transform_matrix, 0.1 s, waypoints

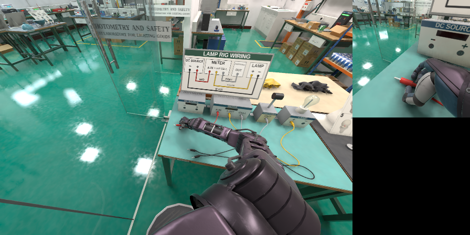R 524 -356 799, 37 44 -82, 77 -64 0, 12, tips 14 22 90, 14 57 92, 5 36 62, -8 34 56, -18 32 50. Base. Camera 116 -49 1439, 56 -39 -74, -57 -82 0
matrix: 0.527 0.765 0.370 0.524 0.623 -0.644 0.444 -0.356 0.578 -0.004 -0.816 0.799; gripper: 0.012; thumb: 0.014 0.022 0.090; index: 0.014 0.057 0.092; middle: 0.005 0.036 0.062; ring: -0.008 0.034 0.056; little: -0.018 0.032 0.050
base: 0.000 0.000 0.000

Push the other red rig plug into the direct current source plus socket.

matrix: 0.528 0.766 0.366 0.524 0.629 -0.643 0.438 -0.356 0.571 -0.002 -0.821 0.799; gripper: 0.010; thumb: 0.014 0.025 0.090; index: 0.015 0.054 0.092; middle: 0.005 0.037 0.062; ring: -0.008 0.034 0.055; little: -0.017 0.032 0.049
